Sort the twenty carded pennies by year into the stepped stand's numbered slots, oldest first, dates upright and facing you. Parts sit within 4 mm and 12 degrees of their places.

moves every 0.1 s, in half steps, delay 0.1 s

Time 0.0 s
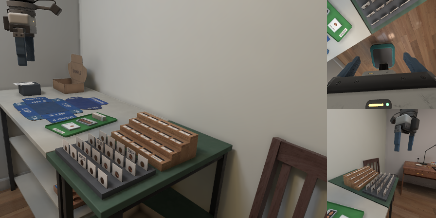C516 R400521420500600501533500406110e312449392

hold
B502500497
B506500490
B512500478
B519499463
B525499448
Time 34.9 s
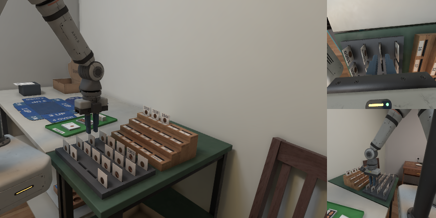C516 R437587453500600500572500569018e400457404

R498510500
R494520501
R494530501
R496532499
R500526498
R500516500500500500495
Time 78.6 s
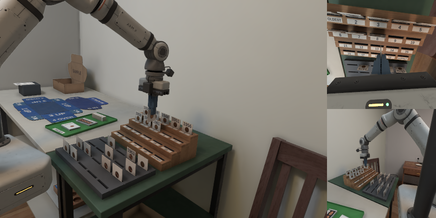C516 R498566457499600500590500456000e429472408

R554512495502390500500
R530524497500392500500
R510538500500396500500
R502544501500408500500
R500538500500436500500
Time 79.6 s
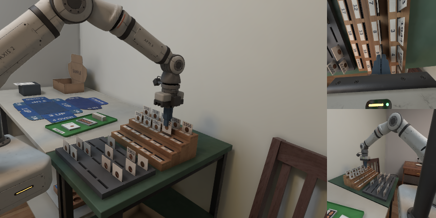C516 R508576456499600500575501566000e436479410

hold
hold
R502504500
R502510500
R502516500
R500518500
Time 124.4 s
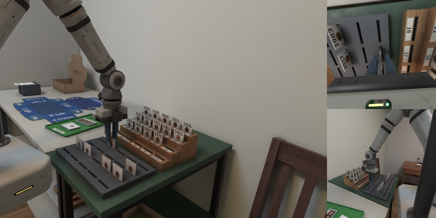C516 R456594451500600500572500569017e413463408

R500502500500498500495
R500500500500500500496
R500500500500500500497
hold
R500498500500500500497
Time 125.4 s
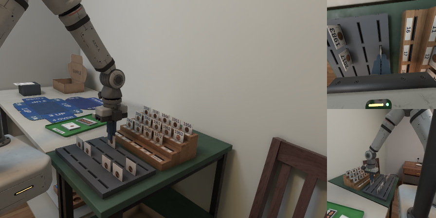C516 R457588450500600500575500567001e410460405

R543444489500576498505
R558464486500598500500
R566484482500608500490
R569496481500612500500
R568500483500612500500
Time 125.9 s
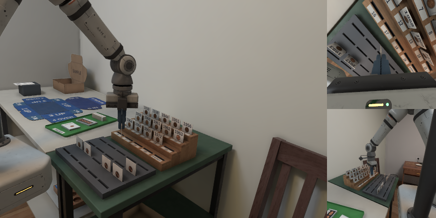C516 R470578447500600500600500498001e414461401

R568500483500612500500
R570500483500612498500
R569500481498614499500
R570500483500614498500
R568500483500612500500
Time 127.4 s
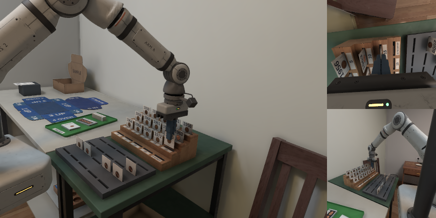C516 R511581436500600500425500434000e438476401

R498500500
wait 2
R500504502
R501510504500498500500
R501516504
R500518502
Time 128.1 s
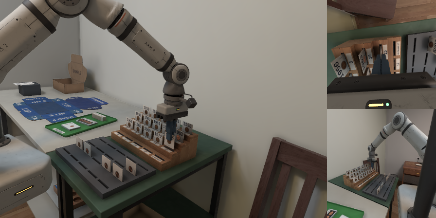C516 R511582436500600500426500433000e438477401

R500516500
R500514500
R500510500
R500506500
hold
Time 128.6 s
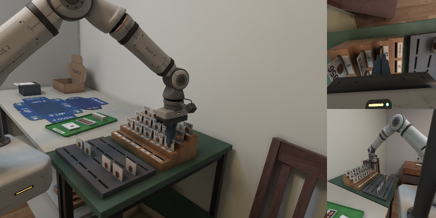C516 R511586436500600500426500433000e440478402

R500502500
hold
hold
R500502500500500500517
hold
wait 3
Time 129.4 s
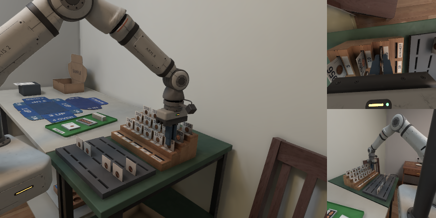C516 R511586436500600500426500433016e440478402

hold
R500496500
R500492500
R500482500
R498472500
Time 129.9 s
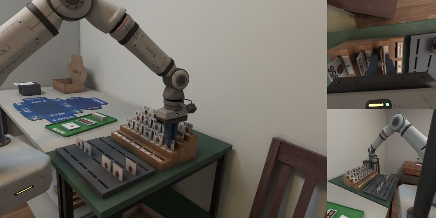C516 R511585436500600500426500433017e439477402

R486464501
R464460503
R435464506
R405470507
R383480509500498500500
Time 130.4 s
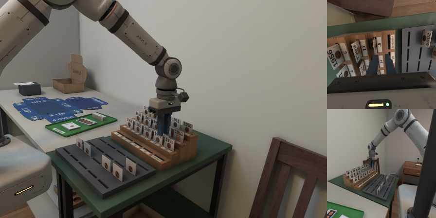C516 R499576437500600500426500433017e429468400

R373488511
R371496512500498502500
R371506512
R370516510
R371526512500498500500
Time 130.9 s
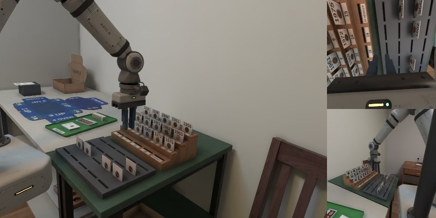C516 R467576440500600500426500432017e409457397

R371532512
R371536512500498502500
R379534510
R391532509
R418524508
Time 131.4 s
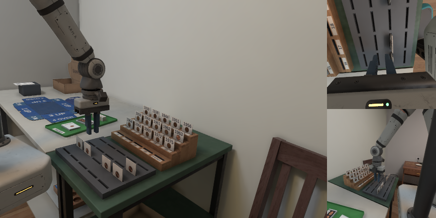C516 R435584443500600500427500431017e397453397

R450516504
R478508503500498500500
hold
hold
hold
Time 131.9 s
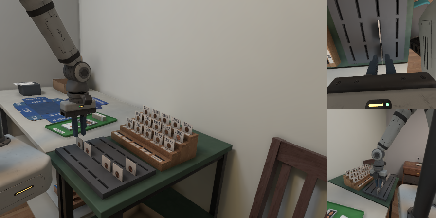C516 R428587444501600500428500431017e395453398

hold
R500508500
R500518498
R500528498
R500532500
R500526500
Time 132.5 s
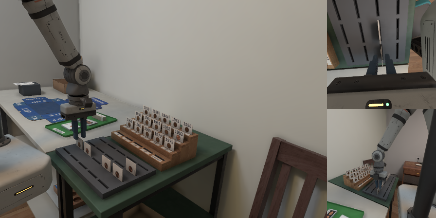C516 R428591444500600500428500431017e397455402

R500518500500500502495
hold
hold
R500500500500500500496
hold
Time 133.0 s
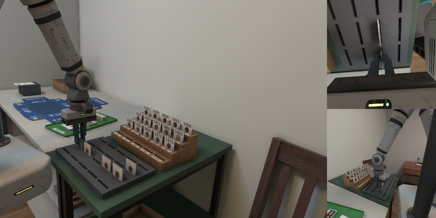C516 R428594444500600500428500431008e399456404

R500500500500500500497
hold
hold
R500498500
R500490500
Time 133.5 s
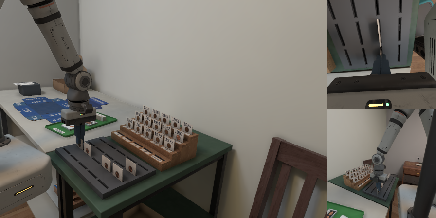C516 R428594444500600500428500431001e399456404

R500480500
R502458501500494500500
R508438506500480500500
R516430515500454500500
R525436525500426500500
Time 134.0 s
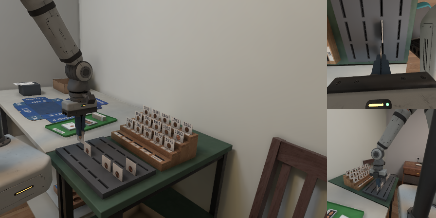C516 R430582445500600500439500421001e394453396

R533456535500406500500
R539476540500394500500
R541492539500390500500
R541500541500390500500
R539500540500390500500
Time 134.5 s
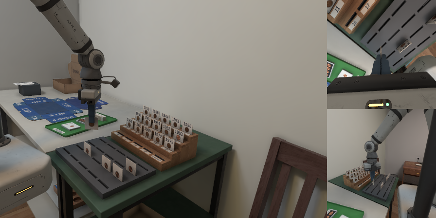C516 R439576455500600500525500403001e397454400

R539500542500390500500
R541500539500390500500
R541500539500390500500
R541500541500390500500
R539502542500388500500
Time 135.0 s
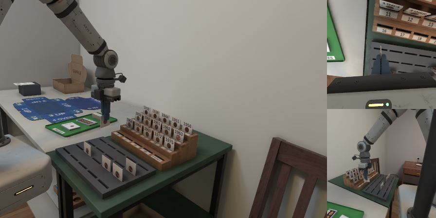C516 R450576465500600500594500465001e404459408

R539512542500388500500
R539524540500390502500
R536538536500398502500
R531544532500410500500
R520536522502436500500
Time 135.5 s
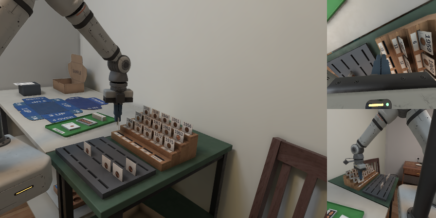C516 R459583475499600499585501553001e412467417

R511522512502464500500
R505508503502486500500
R502502500500496498500
hold
R498500500500500500500
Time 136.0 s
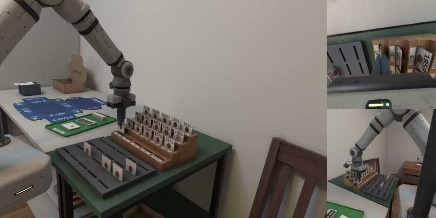C516 R460586476500600500575500566001e414469419

hold
hold
R500504498
R499510496
R499516496
R500518498
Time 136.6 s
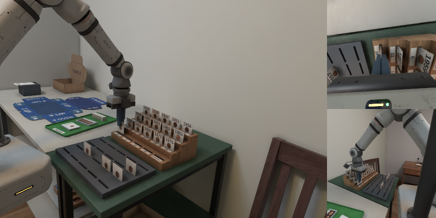C516 R460588476500600500575500566001e415470420

R500516500
R500514500
R500508500
R500506500
hold
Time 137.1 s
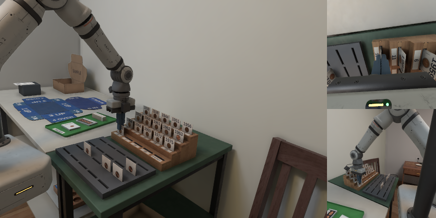C516 R460591476500600500575500566001e415471421

hold
R500500500500500500517
hold
hold
R500500500
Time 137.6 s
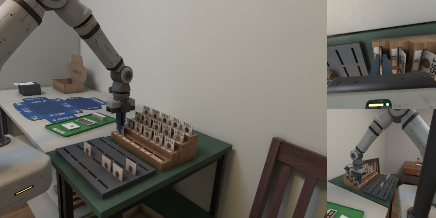C516 R460591476500600500575500566015e416471421

hold
R500492500
R500482498
R500464492
R503452481
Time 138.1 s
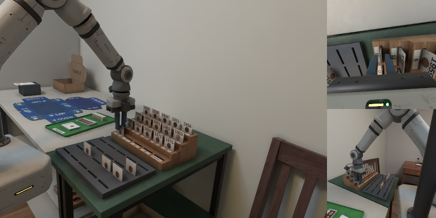C516 R460589475500600500575500566018e414469419

R508458451
R513474419
R514488391500498500500
R517494378
R518500372498498500500
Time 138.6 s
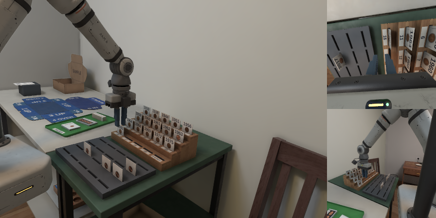C516 R463582457500600501574499567018e412461405

R519500370
R517500370498498500500
R517500370500498500500
R518502372500498500500
R518506374
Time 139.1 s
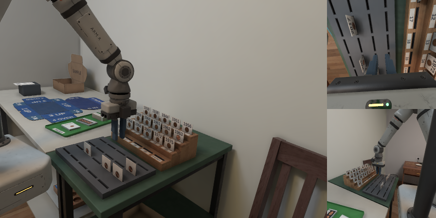C516 R467582424500600501573500568018e410456390

R517516385498498500500
R515524402
R512524433
R507516463
R503508487
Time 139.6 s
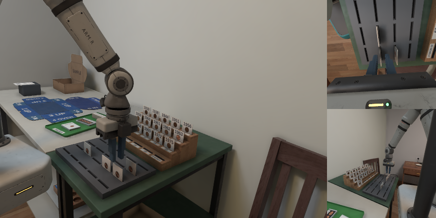C516 R471586400500600501573500569018e414456382

hold
R500500500
hold
R500500500
R502510500
R504520501500498500500
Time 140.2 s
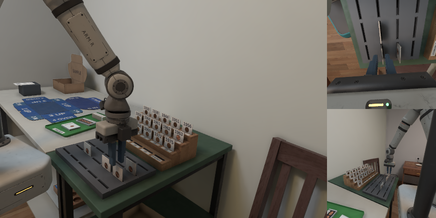C516 R471587399500600500573500569018e414456382

R504528501
R502530501
R500526500
R500518500500500500495
hold
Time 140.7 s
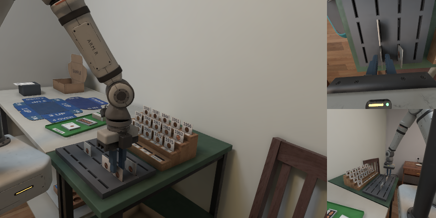C516 R472593399500600500572500569018e420459384

R500502500500500500495
R500500500500500500496
R500500500500500500497
hold
R500498500500500500497
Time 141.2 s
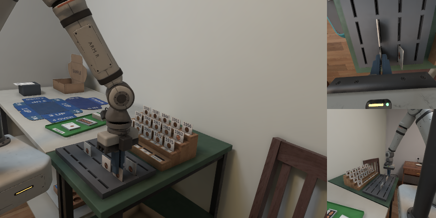C516 R472594399500600500572500569004e420459384

hold
R500498500
R500492500
R498480500500502500500
R499458504500508500500
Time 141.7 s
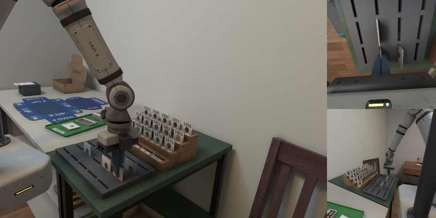C516 R472593399500600500572500569000e419458383

R499438513500520498500
R499430531500548498500
R500434549500576500500
R500456566500598500500
R500476576500608500500
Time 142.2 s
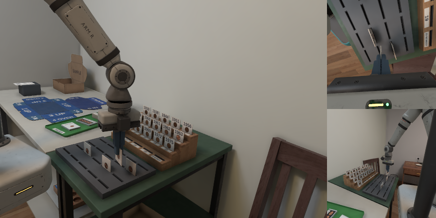C516 R472578407500600500593500536000e408454384

R499492581500612500500
R499498581500612500500
R499500581500614500500
R499500581500614500500
R501500580500614500500
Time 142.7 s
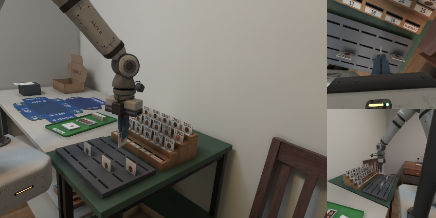C516 R472576427500600499582500442000e411457393

R501500580501614498500
R499500581501614498500
R499502581502614500500
R499512579500614500500
R499524579500612500500
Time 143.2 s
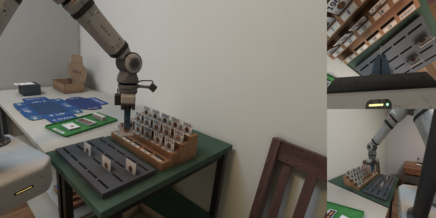C516 R472577448500600500496500400000e414461403

R499538572500604498500
R501546562501594498500
R500538541502566500500
R499522523502538500500
hold
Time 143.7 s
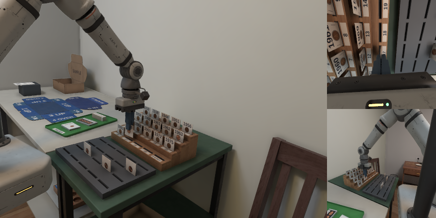C516 R471586463500600500428499431000e419468413

hold
R500500500500500500500
hold
hold
R500504500
R500508500
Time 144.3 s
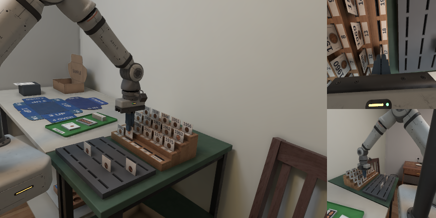C516 R471587464500600500425500434000e419469413

R498514500
R498516500
R500516500
R500514500
R500510500
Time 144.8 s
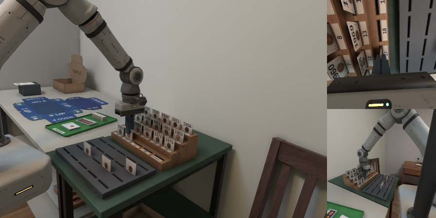C516 R471591464500600500425500433000e420470415

R500506500
hold
hold
hold
R500500500500500500517
hold
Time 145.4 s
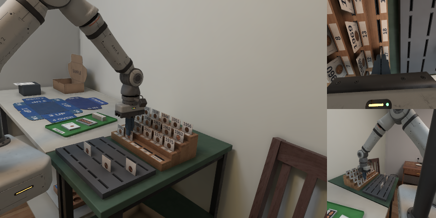C516 R471591464500600500425500433003e421471415

hold
hold
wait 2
R500494500
R500488500
R499472494
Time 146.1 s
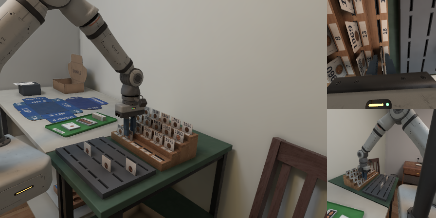C516 R471591464500600500425500433018e420470415

R497452486
R493444463
R486452429
R481470398500498500500
R475486376
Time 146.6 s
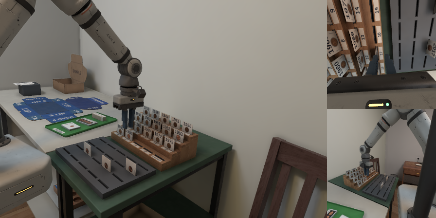C516 R469580454500600500425500433018e414461404

R472500365500498500500
R473508360500498500500
R475520368
R477534382498496500500
R482536412
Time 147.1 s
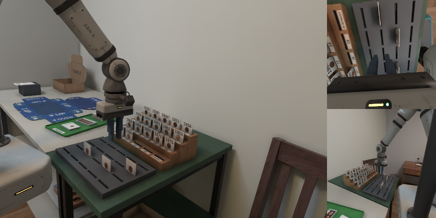C516 R463582420501600501427501432018e407454388

R490526445
R496514474
hold
hold
R500500500
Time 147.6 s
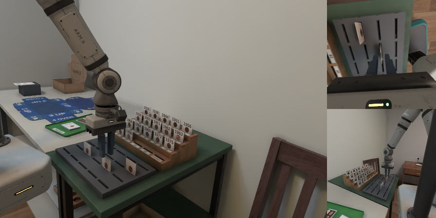C516 R461586410500600500428500431018e408454386

hold
R502506500
R502514501
R502524501
R502532501
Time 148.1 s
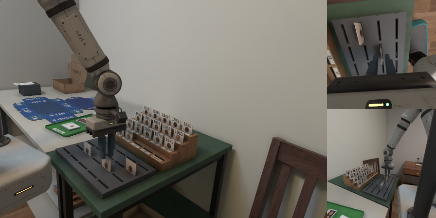C516 R461589410500600500428500431018e410455387

R502530500
R500522500
R500512500500500500495
hold
hold
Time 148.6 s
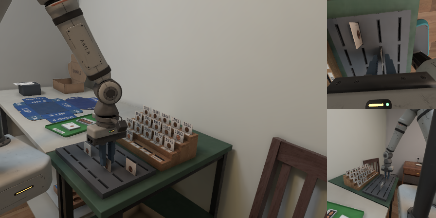C516 R462594410500600500428500431017e415457389

hold
R500500500500500500496
hold
R500500500500500500497
hold
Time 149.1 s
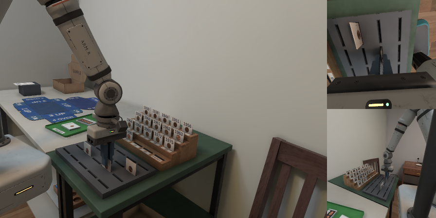C516 R462594410500600500428500431002e415457389

hold
R500500500
R500496500
R500488500
R500470502500496500500
R501448504500488500500
R505436513502468500500
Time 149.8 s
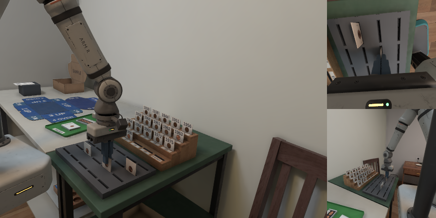C516 R462590410500600500429500430001e410455387

R513438526502440500500
R520454540500414502500
R523476550499398502500
R524492554500392502500
R523500552500390500500
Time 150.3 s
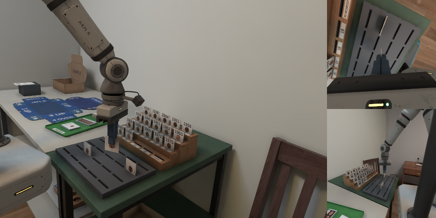C516 R466579419500600500487500401001e408455388

R525500551502390500500
R526500553500390500500
R526500553500390500500
R524500554500390500500
R523500552500390502500
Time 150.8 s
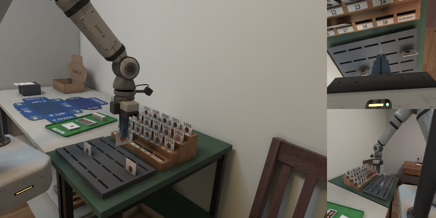C516 R472579433500600500574500433001e413458396

R526500553500390502500
R526504553502390500500
R524508554502390500500
R523518550502394500500
R521532544500402500500
